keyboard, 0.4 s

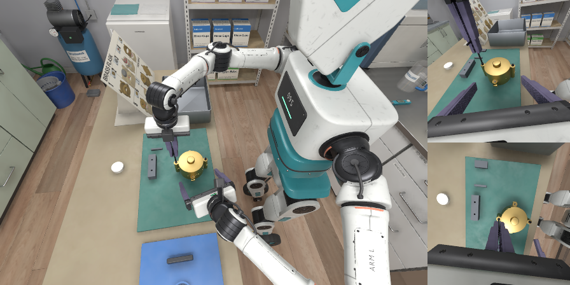R -121 592 394, 0 100 0, 99 0 11, 5. L -24 650 318, -34 57 75, 91 1 41, 128. Base. Camera 1615, 3 80 60, 100 -4 0

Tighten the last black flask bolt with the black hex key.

R> d1 r2 q39 x5
